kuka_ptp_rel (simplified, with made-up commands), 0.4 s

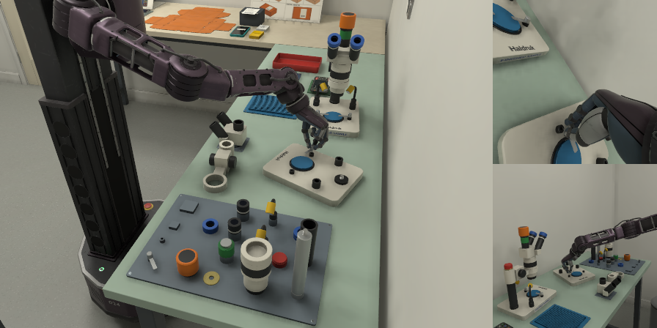R joints 68 11 -84 57 36 -60 47, 653 -32 55, 2 -19 -98, 99 15 0, 2, tips 12 29 104, 20 42 106, 5 46 105, -9 36 47, -18 35 42. Torso joints 692. Base. Camera 732 -965 651, -23 78 -59, 96 28 0

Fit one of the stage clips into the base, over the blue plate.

PTP_REL {A1 -0.19, A2 -0.74, A3 -0.01, A4 -1.26, A5 -0.10, A6 0.55, A7 -0.20}
GRIP(0.0)
